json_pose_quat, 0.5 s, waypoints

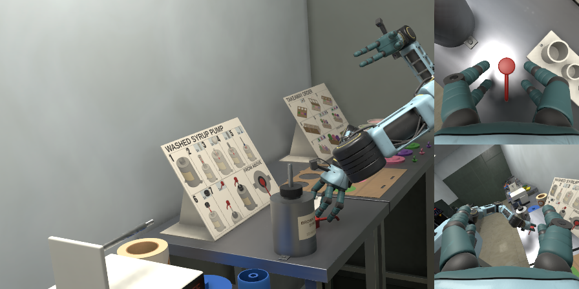R 426 -62 1256, -13 99 -7, 89 9 -44, 112, tips 19 -66 131, 19 66 131, -19 66 131, -19 -66 131. L 415 300 843, 28 41 -87, 82 -57 0, 54, tips 18 35 130, 19 -35 131, -19 -35 131, -19 35 131. Base. Camera -474 1536 1389, 70 -68 -21, -71 -70 -9
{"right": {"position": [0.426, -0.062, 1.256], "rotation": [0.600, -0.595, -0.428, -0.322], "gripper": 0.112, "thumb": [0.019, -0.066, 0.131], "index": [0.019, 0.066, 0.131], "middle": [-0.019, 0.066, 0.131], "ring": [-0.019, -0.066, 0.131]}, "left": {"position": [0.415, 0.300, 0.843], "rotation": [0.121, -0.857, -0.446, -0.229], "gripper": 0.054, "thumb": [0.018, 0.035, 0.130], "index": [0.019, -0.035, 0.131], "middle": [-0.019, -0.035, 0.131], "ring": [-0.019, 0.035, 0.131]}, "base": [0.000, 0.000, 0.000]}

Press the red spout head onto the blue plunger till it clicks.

{"right": {"position": [0.426, -0.061, 1.256], "rotation": [0.600, -0.594, -0.428, -0.322]}, "left": {"position": [0.415, 0.300, 0.828], "rotation": [0.121, -0.857, -0.445, -0.229], "gripper": 0.011, "thumb": [0.018, 0.013, 0.131], "index": [0.019, -0.012, 0.131], "middle": [-0.019, -0.013, 0.131], "ring": [-0.019, 0.012, 0.131]}}
